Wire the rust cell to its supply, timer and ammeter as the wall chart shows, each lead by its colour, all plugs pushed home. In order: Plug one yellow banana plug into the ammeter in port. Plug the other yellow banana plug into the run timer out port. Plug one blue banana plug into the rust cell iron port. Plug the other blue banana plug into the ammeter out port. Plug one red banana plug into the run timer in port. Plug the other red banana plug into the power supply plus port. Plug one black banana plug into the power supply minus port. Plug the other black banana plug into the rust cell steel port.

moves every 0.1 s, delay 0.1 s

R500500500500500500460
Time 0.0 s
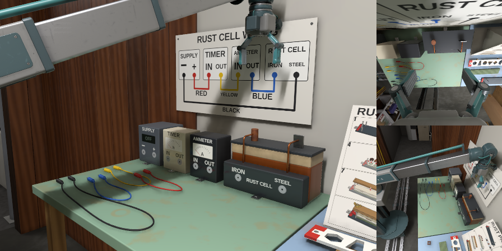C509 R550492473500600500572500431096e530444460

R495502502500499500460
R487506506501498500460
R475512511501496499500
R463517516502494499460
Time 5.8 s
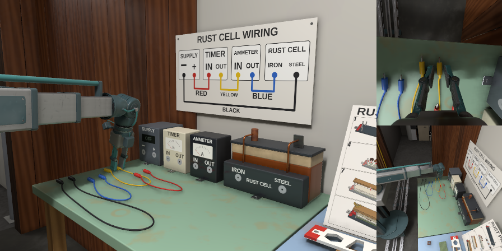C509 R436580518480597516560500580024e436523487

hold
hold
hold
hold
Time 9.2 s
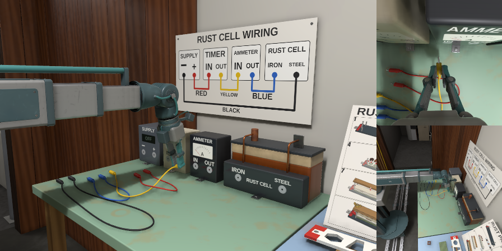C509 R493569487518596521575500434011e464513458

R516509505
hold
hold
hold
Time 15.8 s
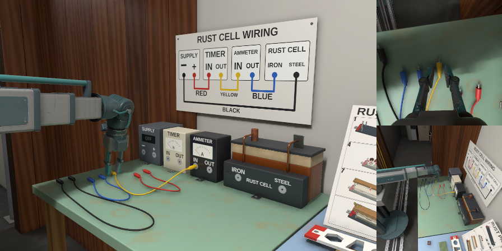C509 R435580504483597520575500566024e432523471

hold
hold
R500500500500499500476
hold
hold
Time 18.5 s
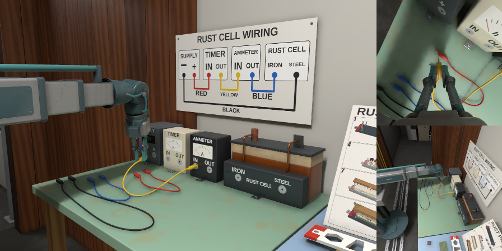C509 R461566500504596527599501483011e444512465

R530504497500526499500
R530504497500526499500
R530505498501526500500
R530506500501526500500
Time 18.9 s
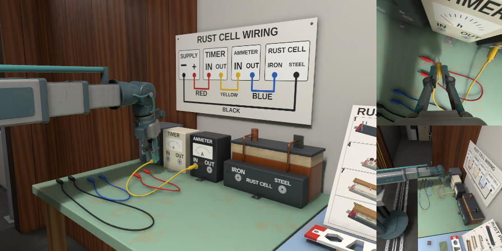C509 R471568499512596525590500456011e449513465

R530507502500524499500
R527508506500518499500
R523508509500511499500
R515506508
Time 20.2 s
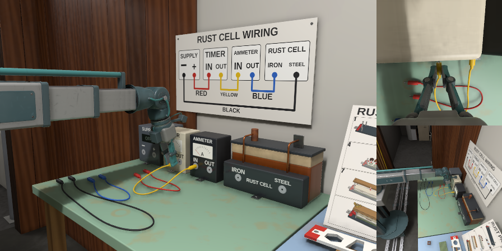C509 R486572503520596521572500431011e458516472

R509500510
R509500510
R510500511
R509500509
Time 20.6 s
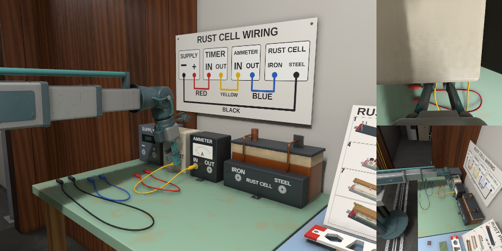C509 R488571505519596520572500431011e461516474

R507500508
R502500502
R498500499
R498500498
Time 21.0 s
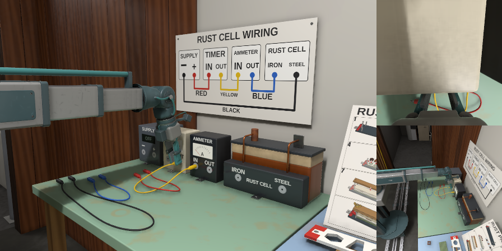C509 R489571506519596519572500431011e462516476

hold
R498500498
hold
hold
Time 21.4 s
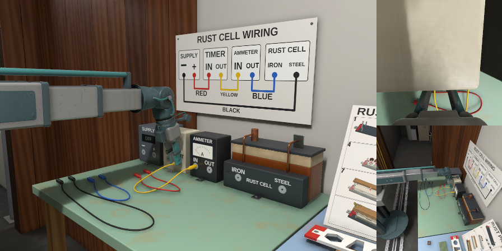C509 R489572506520596521572500431011e461516475

R498500498500500501513
hold
hold
hold
hold
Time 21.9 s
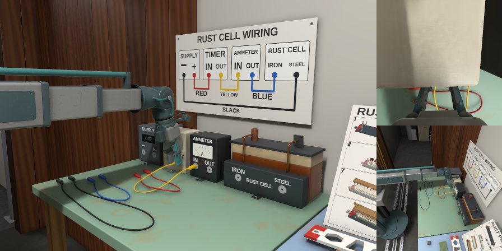C509 R488572505520596521572500431024e461516474

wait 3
R496492497
R490485493500499500500
R479480489500492501500
R469480487501485502500
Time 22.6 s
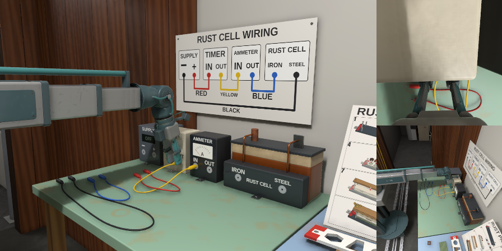C509 R487570505519596521572500431024e460515473

R460484488501479503500
R455489489501477503500
R452494491501476503500
R450498491501476504500
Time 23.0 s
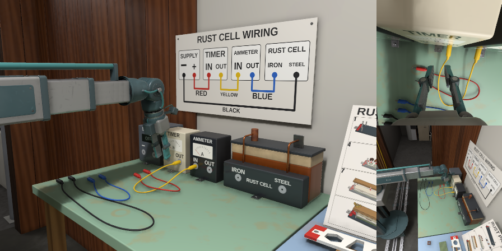C509 R476564501513596525584503445024e453510467

R450501492500475504500
R450502492500475504500
R450503492499475504500
R450503492499476504500
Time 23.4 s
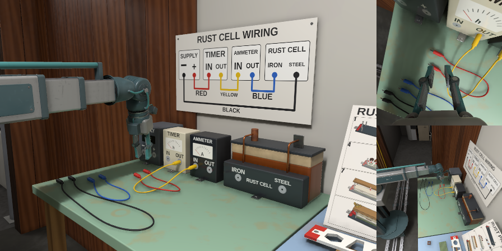C509 R460564498502596527595506470024e444510463

R450504492499476504500
R450506492498476503500
R450509492498475503500
R452510492498476503500
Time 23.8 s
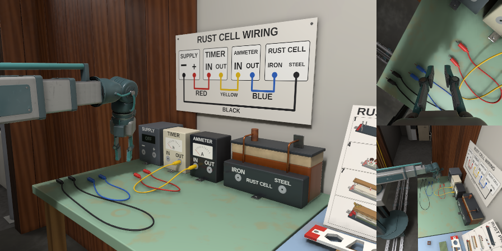C509 R444565496492596525599510496024e435511461

R458511493498479503500
R467511494498483502500
R478508496499488502500
R489505498499494501500
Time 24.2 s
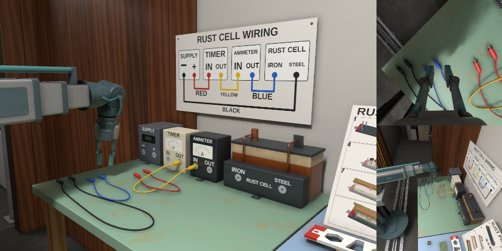C509 R430569494484597520597512520024e427513461

hold
hold
hold
R501503500501493499500
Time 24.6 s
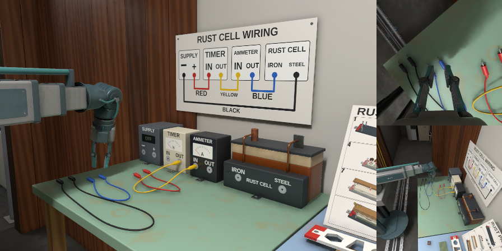C509 R428570493482597518596513525024e425514461

R501506500503485497500
R502509500504479496500
R502510500505477496500
R503510500505477496500
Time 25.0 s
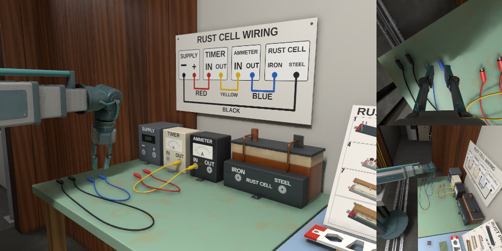C509 R428572493482597518591510539024e426516461

R503510500504477496500
R503510500504477495500
R502511500504478495500
R502514500503484497500
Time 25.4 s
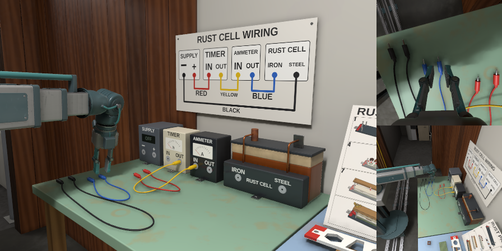C509 R429575493482597518579503562024e427518461

R501516500502491498500
R501513500
hold
hold
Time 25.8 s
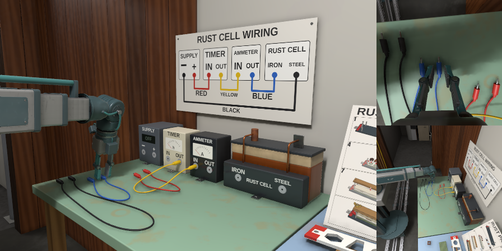C509 R429579493482597518572500570024e427522461

R500501500
hold
hold
R500500500500500500476
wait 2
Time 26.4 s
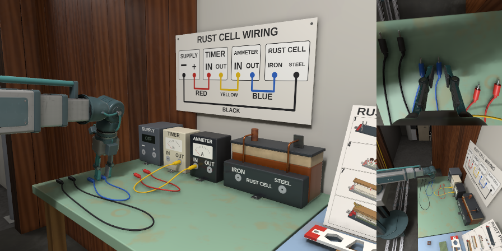C509 R429580493482597519572500570023e427523461

hold
hold
hold
hold
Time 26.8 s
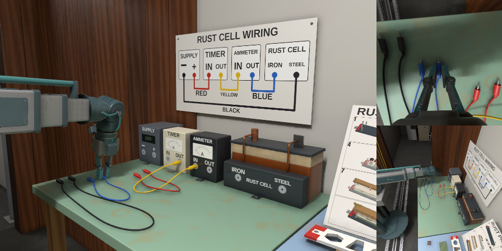C509 R429580493482597519572500570011e427523461

hold
R503491499500502500500
R508481497500505500500
R516469494500512500500
R525463491500518500500
R535464487500522501500
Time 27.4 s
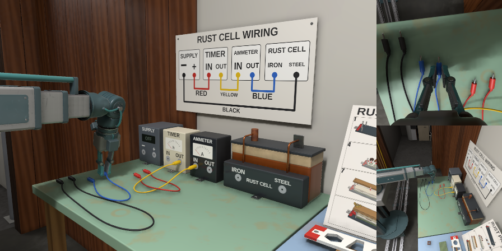C509 R431575493483597519575500566011e428519460

R544469484500524501500
R550477481501525500500
R554485479500526500500
R556491478500526500500
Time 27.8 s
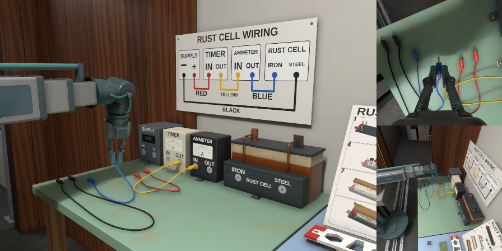C509 R444565488487596523589501546011e436510454

R557497477500526500500
R557501477500526499500
R557503477500526499500
R557504477500526499500
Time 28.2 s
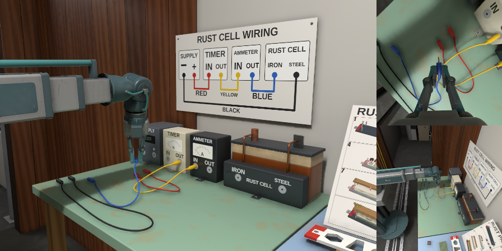C509 R462563481494596526598501518011e448509447

R557504477500526500500
R558504477501526500500
R558504477501526500500
R557504477500526499500
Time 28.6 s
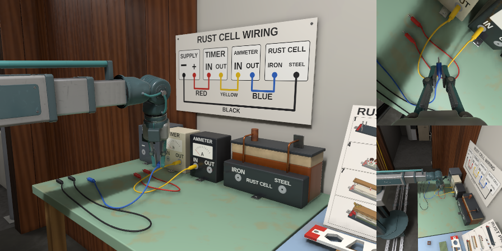C509 R480564473502596527599501490011e460510441

R557504477500526499500
R557504477500526499500
R558505477500526499500
R558506479500526499500
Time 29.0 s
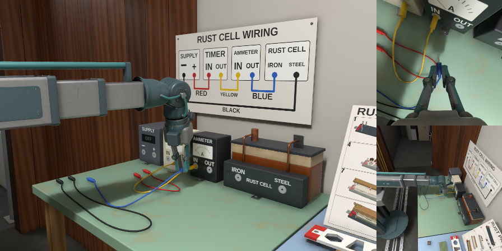C509 R498565466510596526593500462011e472511436

R557507480500525500500
R556509484500522500500
R553511489500518500500
R544512497
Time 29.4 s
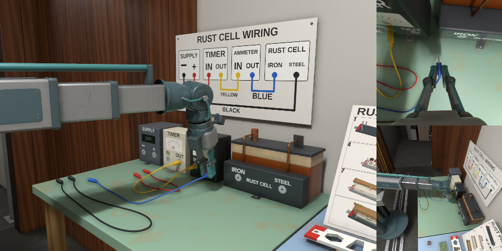C509 R516567459517596522579501438011e485513433

R533512503500506499500
R520509505
hold
hold
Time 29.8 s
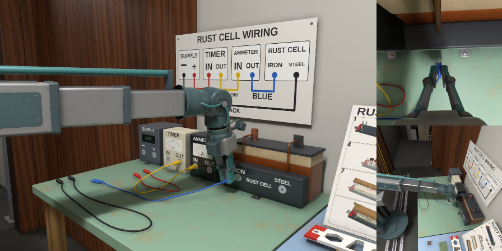C509 R528571459519596520572500431011e496516435

hold
hold
hold
hold
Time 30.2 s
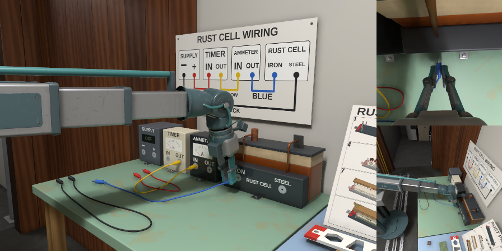C509 R529572459520596520572500431011e496516435

R502500502
R505500505
R507500508
R508500509
R509499509
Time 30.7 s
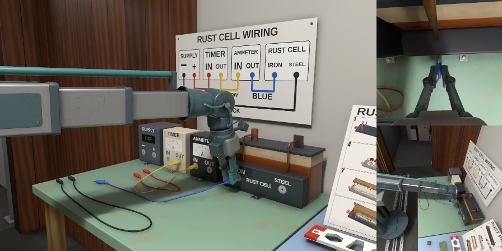C509 R530572461520596520572500431011e497516436

R509499509
R510500511
R510500511
R509500510
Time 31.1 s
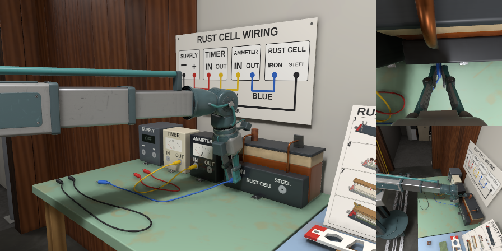C509 R532571463519596520572500431011e500516439

R508500508
R502500502
R499500499
R498500498
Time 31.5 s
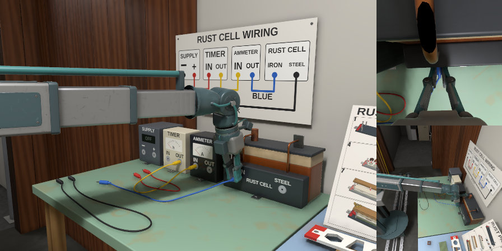C509 R533571464519596519572500431011e501516440

hold
hold
R498500499500500500513
hold
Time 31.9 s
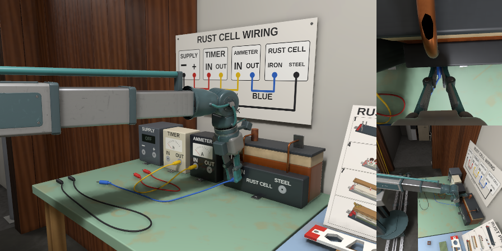C509 R533572464520596521572500431011e500516439

hold
hold
hold
hold
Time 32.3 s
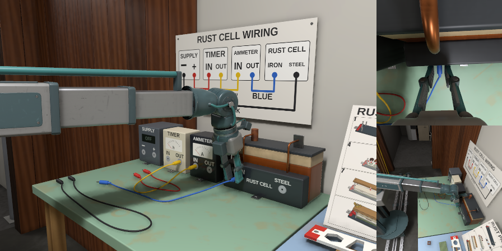C509 R532572463520596520572500431024e500516439

R496492496
R489484494500498501500
R476478494500491501500
R462478497501484502500
R451484502501479502500
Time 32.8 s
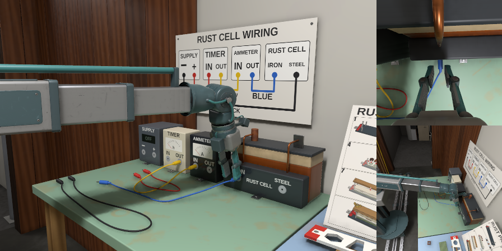C509 R530568462519596521574500432024e498513437

R444490506501476502500
R441495510501475502500
R440499512501474503500
R440500513500474503500
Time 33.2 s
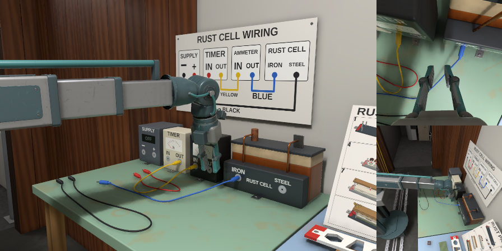C509 R513564464511596525588502452024e486509436

R440501513500474503500
R440501513500474503500
R440502512499474503500
R441501512499474503500
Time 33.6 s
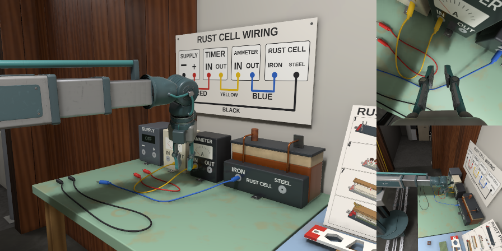C509 R494564468501596527598505479024e474509437

R440501513499474503500
R440501513499474503500
R440501513499474503500
R440502512498475503500
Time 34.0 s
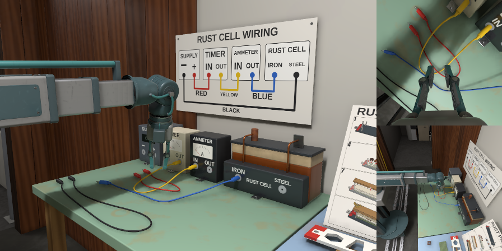C509 R475564472491596525599507507024e462510441

R441502512498475502500
R441503512498474502500
R441505512498474502500
R442508512498475502500
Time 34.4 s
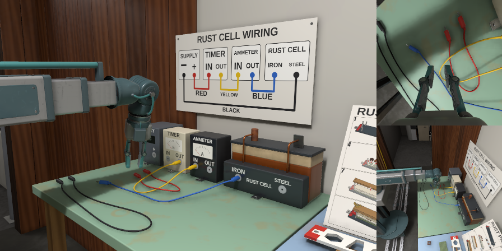C509 R456565476483597519593510534024e449510447

R445510511498476502500
R453512509498479501500
R463512507499483501500
R476509504499489501500
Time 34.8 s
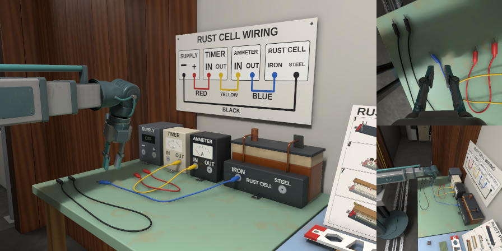C509 R439568480477597511581512558024e437512453

hold
hold
hold
hold
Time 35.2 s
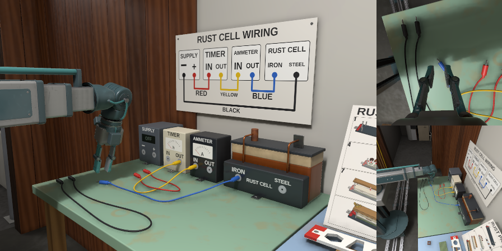C509 R433570481475597508575514565024e433514456

R501502500502493499500
R502505500503487499500
R502507500504481499500
R503508500505480499500
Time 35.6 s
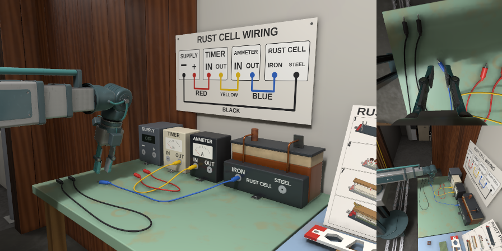C509 R433571481475597508569512571024e433515456

R503508500505479498500
R503508499505479498500
R502508499505478498500
R502508500505478499500
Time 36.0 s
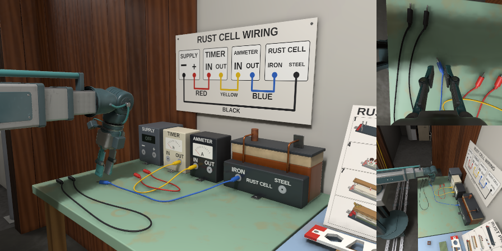C509 R434573481475597507551507586024e434517456

R502508500505479499500
R503509500505480499500
R502512500503485499500
R501515500
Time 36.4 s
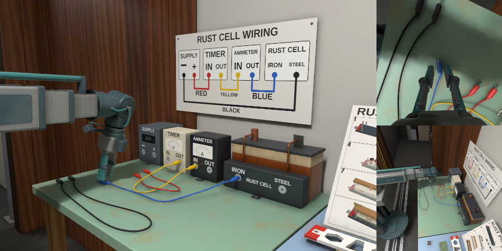C509 R435576481475597507530501595024e435519456

R500513500
hold
hold
hold
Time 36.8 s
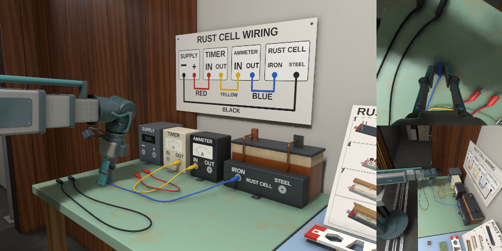C509 R435580481475597506525500597024e435522457

hold
R500500500500500500476
hold
hold
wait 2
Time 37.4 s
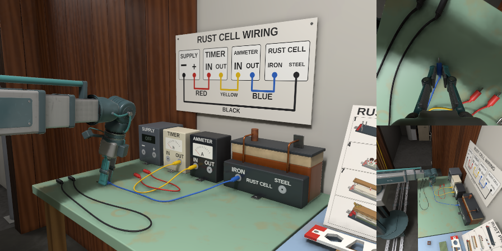C509 R435580481475597506525500597012e435522457

hold
hold
hold
R503492500500504500500
R507484500500509500500
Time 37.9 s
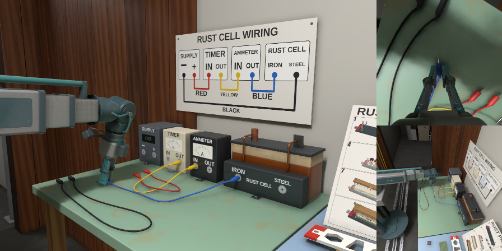C509 R435580481475597506525500597011e435522457

R512478499500515500500
R516477499501520500500
R521479498501524500500
R525481499500526500500
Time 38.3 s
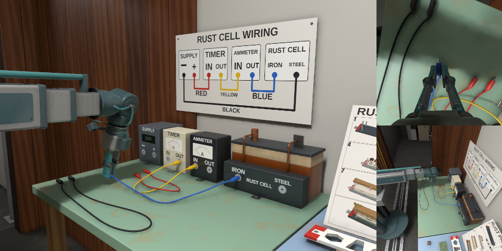C509 R439573481476597511541500591011e437518455

R527485498500526501500
R530488498500526500500
R531491498500526500500
R531494497500526500500
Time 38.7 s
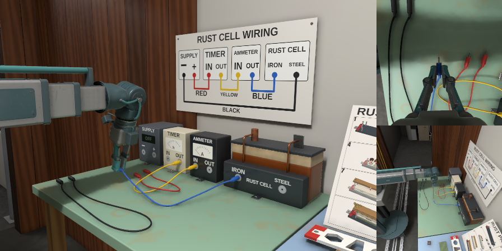C509 R447568480480596517565500576011e442513451

R531496497500526500500
R532497497501526500500
R532498497501527500500
R532499497500527500500
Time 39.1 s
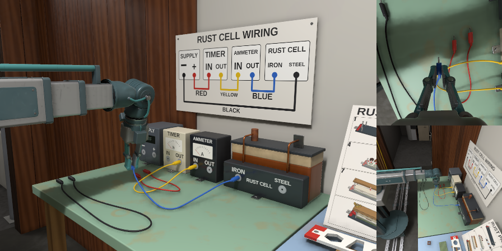C509 R457567479485596522584500554011e448512448

R532500497500526500500
R532501497500526500500
R532501497500526500500
R532502497500526500500
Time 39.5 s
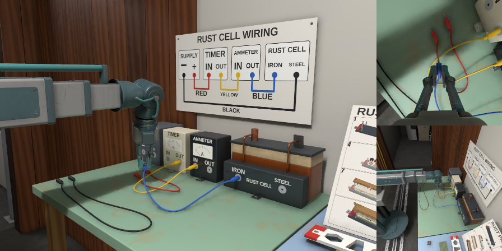C509 R467567478492596526596500528011e453512446

R532501497500526500500
R532502497500526499500
R533502497501526499500
R532502497501526499500
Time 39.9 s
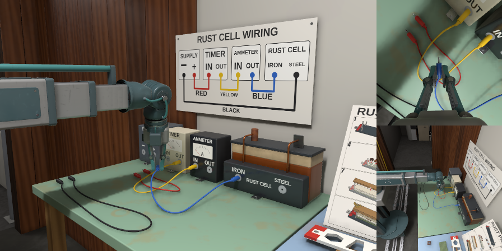C509 R478567477500596527600500499011e459512445

R532502497501526500500
R532502498500527500500
R533502498500527500500
R533502498500526500500
